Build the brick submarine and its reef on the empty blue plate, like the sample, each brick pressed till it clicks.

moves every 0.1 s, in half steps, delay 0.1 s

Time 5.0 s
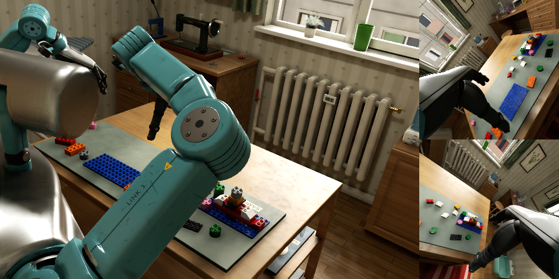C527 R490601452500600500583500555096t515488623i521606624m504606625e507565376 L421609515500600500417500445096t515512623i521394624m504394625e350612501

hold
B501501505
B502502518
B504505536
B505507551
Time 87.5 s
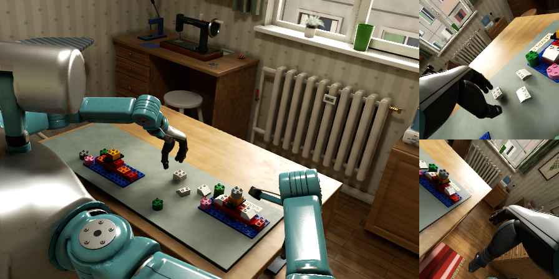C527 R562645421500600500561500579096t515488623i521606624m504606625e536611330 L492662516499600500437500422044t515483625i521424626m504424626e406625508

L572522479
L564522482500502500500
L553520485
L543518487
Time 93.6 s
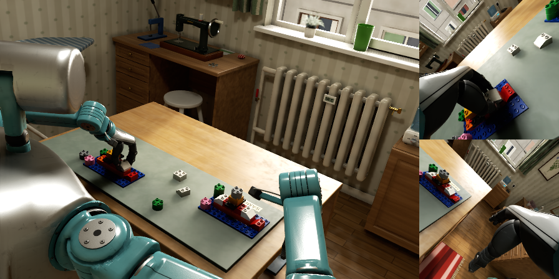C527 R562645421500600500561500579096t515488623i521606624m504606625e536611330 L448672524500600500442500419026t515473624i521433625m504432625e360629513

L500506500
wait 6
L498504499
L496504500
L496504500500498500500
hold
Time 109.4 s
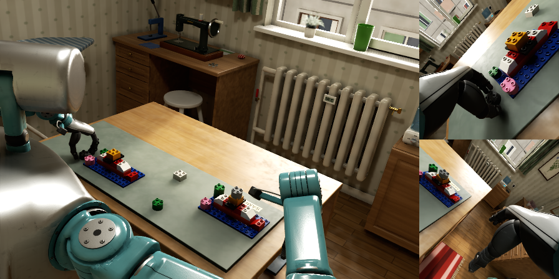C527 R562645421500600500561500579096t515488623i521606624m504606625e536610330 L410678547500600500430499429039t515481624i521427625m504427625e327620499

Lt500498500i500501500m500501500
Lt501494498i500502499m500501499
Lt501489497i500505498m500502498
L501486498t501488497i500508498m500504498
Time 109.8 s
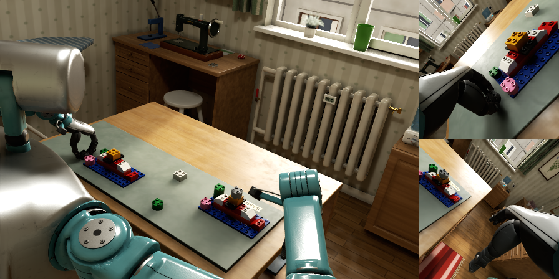C527 R562645421500600500561500579096t515488623i521606624m504606625e536610330 L410678547500600500430499429026t515473624i521432625m504432625e327620499

L506458497500502500500m500505499
L522432489500506500500
L542416477500510500500
L561422466500514500500
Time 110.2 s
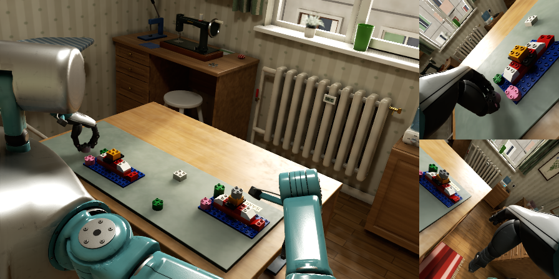C527 R562645420500600500561500579096t515488623i521606624m504606625e536610330 L412668545500600500428500431025t515473624i522433625m504433625e328619499

L573438459500518500500
L577458457500520500500e550500533
L573472459500518500500
L563486465500516500500
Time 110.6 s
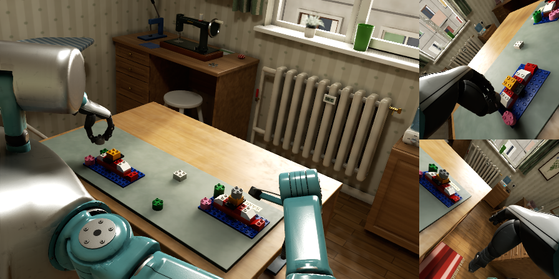C527 R562645421500600500561500579096t515488623i521606624m504606625e536611330 L429656536499600500419500441025t515473624i522433625m504433625e339618507

L554500470499514497500
L539510477499510497500
L523518487
L509518496500502500500
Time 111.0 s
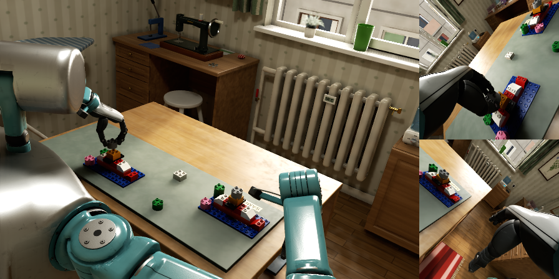C527 R562645421500600500561500579096t515488623i521606624m504606625e536611330 L437657531500600500415500447025t515473624i522433625m504433625e344620509

hold
L500504500
hold
hold
hold
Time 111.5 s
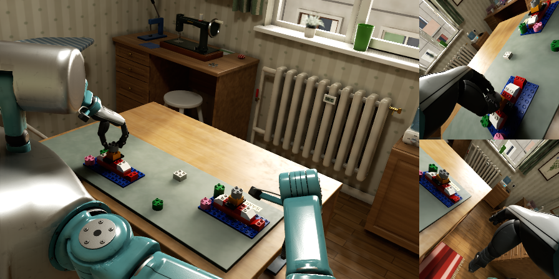C527 R562645421500600500561500579096t515488623i521606624m504606625e536611330 L438659531500600500415500448025t515473624i522433625m504433625e345621510

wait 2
L500502500500498500500
hold
L500506500
L500510500
hold
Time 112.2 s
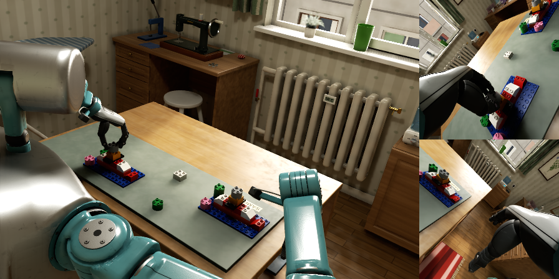C527 R562645421500600500561500579096t515488623i521606624m504606625e536611330 L438659531500600500415500447025t515473624i522433625m504433625e345621510

hold
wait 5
L500508500t501481495i499512497m501507498
L500514500t503472490i499518494m501510496
L497522501
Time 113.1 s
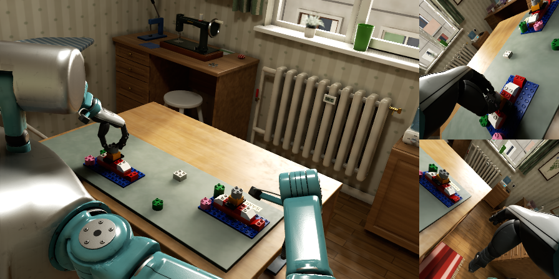C527 R562645420500600500561500579096t515488623i521606624m504606625e536611330 L438660531501600500415501447024t515473624i521433625m504434625e345622509

L497530501t503471489i499518494m500510496
hold
L500524500t503471489
L499524502
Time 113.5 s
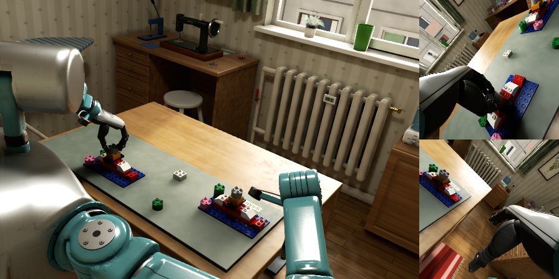C527 R562645420500600500561500579096t515488623i521606624m504606625e536611330 L438661531501600501415502447023t515472624i522434624m504434624e345622509

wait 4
L499518502t501485496i499509498m500505499
L500512500t499500500i500501500m500501500
L500506500t500501500i500499500m500499500
L500502500t500501500i500498500m500498500
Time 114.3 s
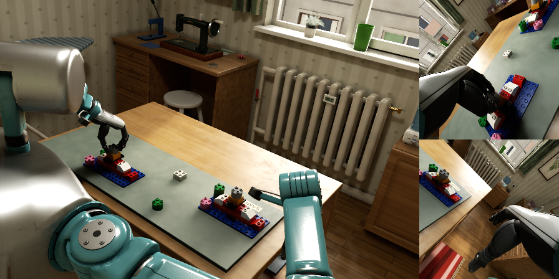C527 R562645420500600500561500579096t515488623i521606624m504606625e536611330 L438661531501600501415501447024t515474624i522434625m504434625e345622509

L500496500t500501500i500498500m500498500
L500490500t500502500i500497500m500497500
L505472494t500508500i500492500m500492500
L516458483500498500500i499492500
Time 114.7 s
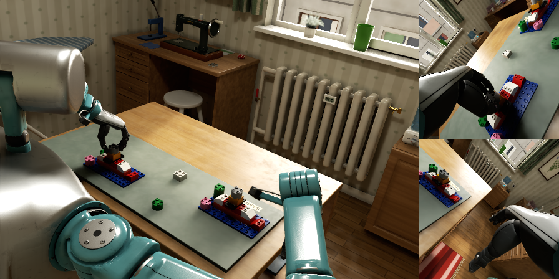C527 R562645421500600500561500579096t515488623i521606624m504606625e536611330 L438661531500600500415500447029t515476624i522431625m504431625e345622509

L540466458i499495500e539488516
L562488433500496500500
L576506420500496500500i500500501
L579516417500494500500
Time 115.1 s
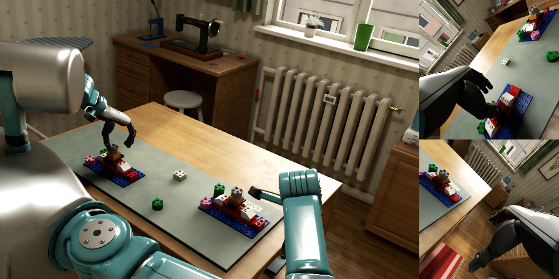C527 R562645420500600500561500579096t515488623i521606624m504606625e536611330 L447655521500600500416500445044t515483624i521424625m504424625e357621514

L577524418
L574528419500496500500
L571528424500496500500e597514501
L566528431500496500500
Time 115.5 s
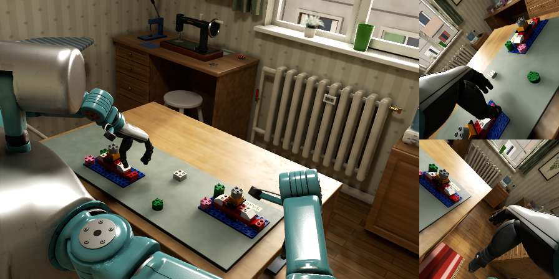C527 R562645421500600500561500579096t515488623i521606624m504606625e536611330 L461659506500600500418500443044t515483624i521424626m504424625e372625515

L557528439500496500500
L548528446
L541524456500498500500
L534524466500498500500
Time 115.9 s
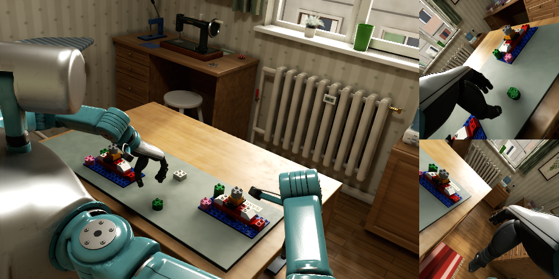C527 R562645421500600500561500579096t515488623i521606624m504606625e536611330 L474665493500600500419500441044t515483624i521424626m504424625e390628513

L525522475500498500500
L516520483
hold
L501504498
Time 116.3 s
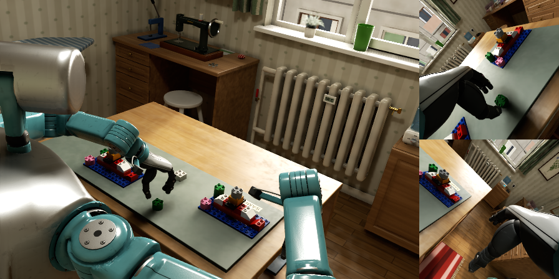C527 R562645421500600500561500579096t515488623i521606624m504606625e536611330 L479669487500600500420500440044t515483624i521424626m504424625e397631510

hold
hold
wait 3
L499524502
L499546502498500499500
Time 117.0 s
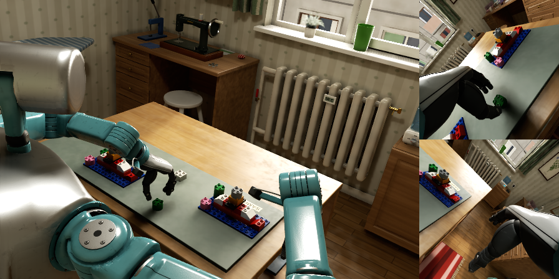C527 R562645420500600500561500579096t515488623i521606624m504606625e536611330 L479671487500600500420500440044t515483624i521424626m504424625e397632510

L499546502e490518497
L500528500
L501512498
hold
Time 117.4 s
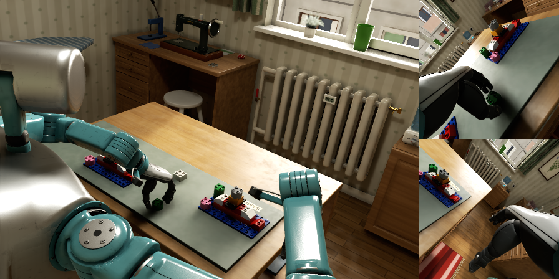C527 R562645420500600500561500579096t515488623i521606624m504606625e536611330 L479678487500600500420500440044t515483624i521424626m504424625e396635510

hold
L500500500
hold
Lt500495501i500507500m500505501
Lt500489501i500512500m500510501
Lt500488500i500511499m500511500
Lt500495500i500507500m500506500
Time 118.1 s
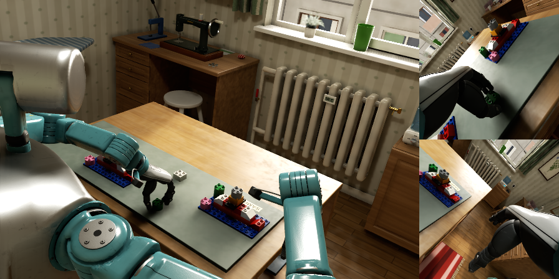C527 R562645421500600500561500579096t515488623i521606624m504606625e536611330 L479678487500600500420500440030t515477625i521432626m504431626e396635510

Li500503499m501500499
Lt501494498i499505498m501500499
Lt502489497i499507498m500502499
Lt502487497i499508498m500503499
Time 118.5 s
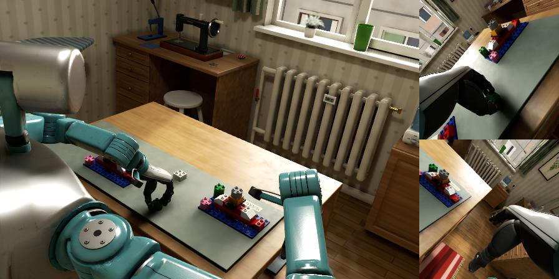C527 R562645421500600500561500579096t515488623i521606624m504606625e536611330 L479678487500600500420500440026t515475625i521434625m504433625e396635510

L495486504m500504499
L489464512t501488497i500510498
L476444528
L459436548500502500500t501487497
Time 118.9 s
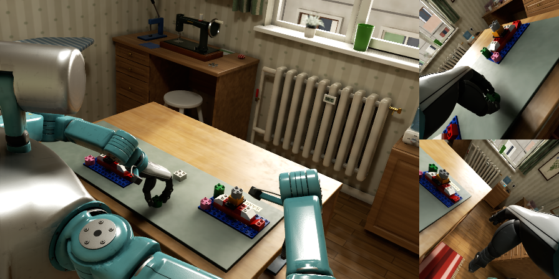C527 R562645421500600500561500579096t515488623i521606624m504606625e536611330 L478675488500600500420500440025t515474624i521434626m504434625e395633510

L446436564500504500500m500504499
L440442572500504500500i499509497
L435450577500504500500e410462512
L434456578500504500500
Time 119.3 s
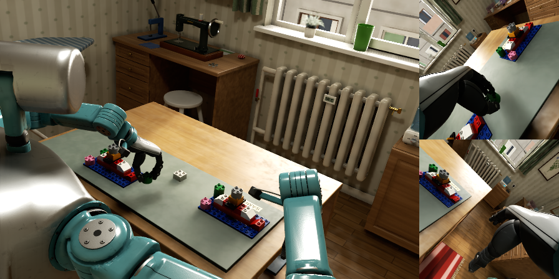C527 R562645421500600500561500579096t515488623i521606624m504606625e536611330 L468662500500600500419500441025t515474624i522435626m504434625e381626515

L430460581500504500500
L430466581500504500500
L430472583
L429480585502504501500
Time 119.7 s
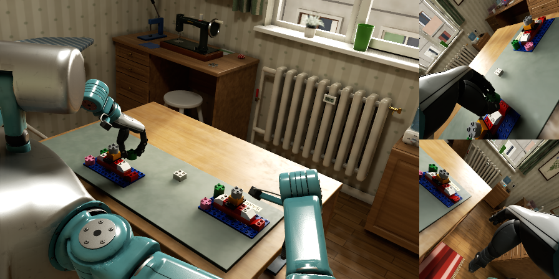C527 R562645421500600500561500579096t515488623i521606624m504606625e536611330 L452653519501600500417500444025t515474624i522435625m504434625e358620514

L428490586
L429500585500504500500
L433514580499504502500
L439528574e459496483
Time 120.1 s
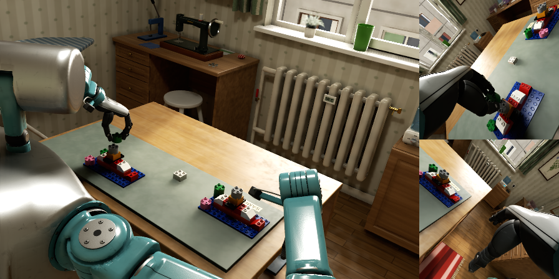C527 R562645421500600500561500579096t515488623i521606624m504606625e536611330 L437652536501600500416500446025t515474624i522435625m504434625e346619510

L451542560502502501500
L463552544
L476556528500502500500
L487552516
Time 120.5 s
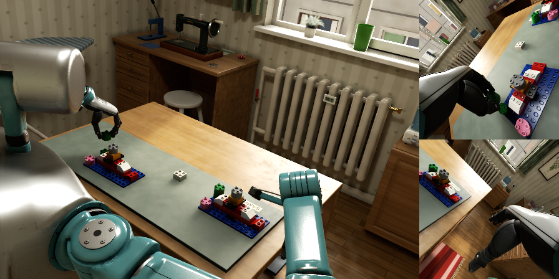C527 R562645421500600500561500579096t515488623i521606624m504606625e536611330 L428661548500600500415500448025t515474624i522435625m504434625e340621507

L494544508
L496536503
L500524500
L500510500
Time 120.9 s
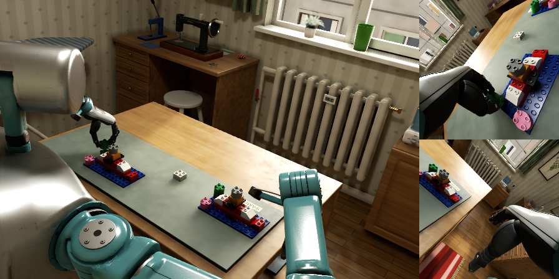C527 R562645421500600500561500579096t515488623i521606624m504606625e536611330 L426669549500600500415500448025t515474624i522435625m504434625e340623507

hold
hold
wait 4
L501502498501496498500
L503504499501494498500
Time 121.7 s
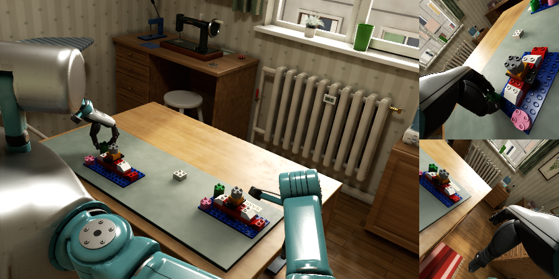C527 R562645421500600500561500579096t515488623i521606624m504606625e536611330 L426670549500600500415500448025t515474624i522435625m504434625e340623507

L501508498
L500510500
hold
L500502500
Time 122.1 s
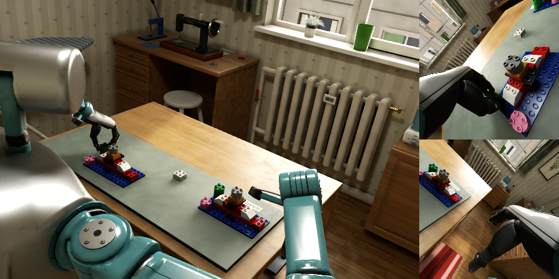C527 R562645421500600500561500579096t515488623i521606624m504606625e536611330 L427671549501600500416501446025t515474624i522435625m504434625e340623507

hold
hold
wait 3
L500508500t502480494i499514496m501507497
L500514500t503471490i499520493m501510496
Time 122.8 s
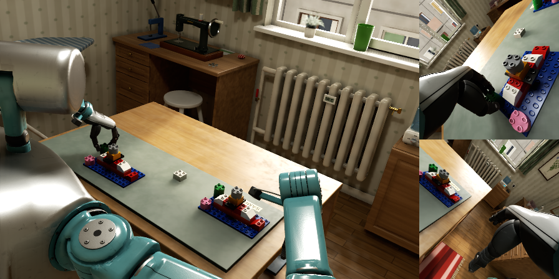C527 R562645420500600500561500579096t515488623i521606624m504606625e536611330 L427671549501600500416501446024t515474624i522435625m504434625e340623507

L500522500t503470489
L500530500t503469489i498520492m500510496
L500526500
Lt504469489m500509497
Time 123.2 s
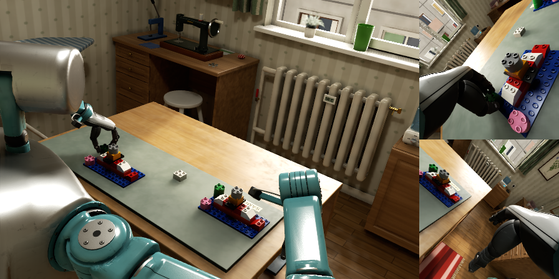C527 R562645420500600500561500579096t515488623i521606624m504606625e536611330 L427673549502600501416502446023t514474624i522436625m504435624e340624507

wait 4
Lt504470489i499518494m501508498
hold
hold
L499518502t502485496i500509497m500504499
L500512500t500500501i500501500m500501500
L500508500t500501500i500499500m500499500
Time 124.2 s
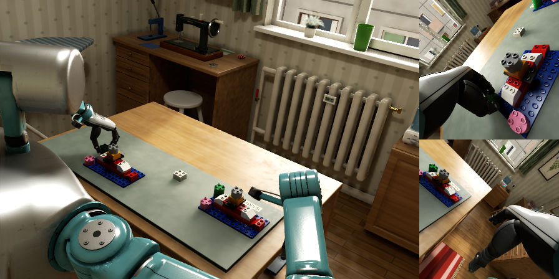C527 R562645420500600500561500579096t515488623i521606624m504606625e536611330 L427673549501600501416502446024t514475624i521437625m504435624e340624507

L500502500t500501500i499498500m500498500
L500496500t500501500i500498500m500498500
L500490500t500502500i500497500m500497500
L496470503t501507499i500491500m500491500
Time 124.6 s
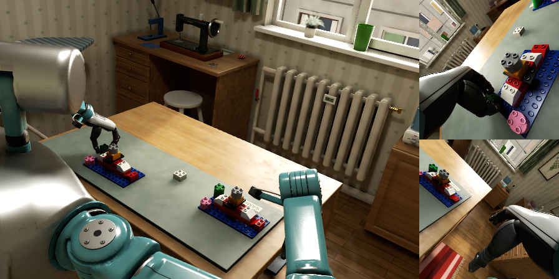C527 R562645420500600500561500579096t515488623i521606624m504606625e536611330 L427673549501600500416501446029t514478625i521434625m504433625e340624507

L487448507i500491500
L465430515t501504500i500493500
L443424527
L430422535
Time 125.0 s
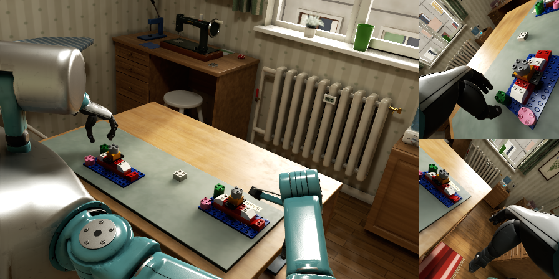C527 R562645420500600500561500579096t515488623i521606624m504606625e536611330 L420659552501600500416501446044t515484624i521425625m504424625e336620505

L424426537m501500501
L422434536t500499500
L424442537
L434460531
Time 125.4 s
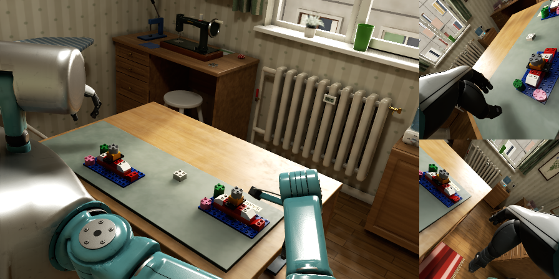C527 R562645420500600500561500579096t515488623i521606624m504606625e536611330 L405645560501600500416501446044t515483624i521424625m504424625e331615502

L449478525
L472494515
hold
hold
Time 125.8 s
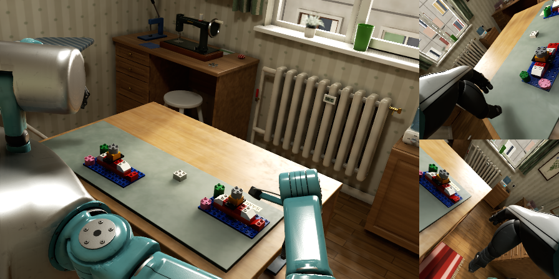C527 R562645421500600500561500579096t515488623i521606624m504606625e536611330 L398642563501600500416501446043t515483624i521424625m505424626e330615501

hold
hold
L500500500
hold
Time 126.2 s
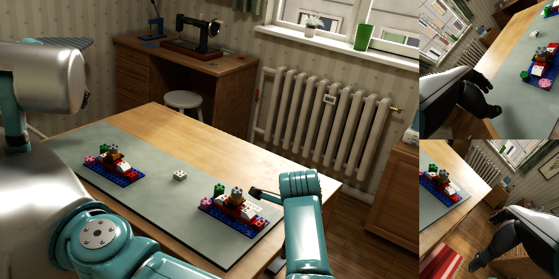C527 R562645421500600500561500579096t515488623i521606624m504606625e536611330 L398642563501600500416501446043t515483624i521424625m505424626e330615501

hold
hold
hold
hold
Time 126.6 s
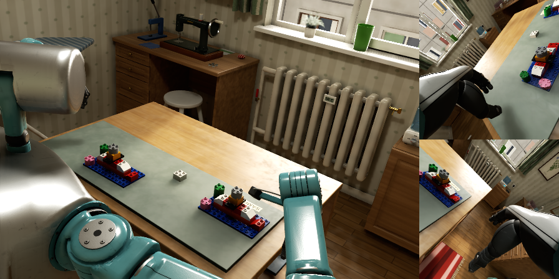C527 R562645421500600500561500579096t515488623i521606624m504606625e536611330 L398642563501600500416501446043t515483624i521424625m505424626e330615501

done
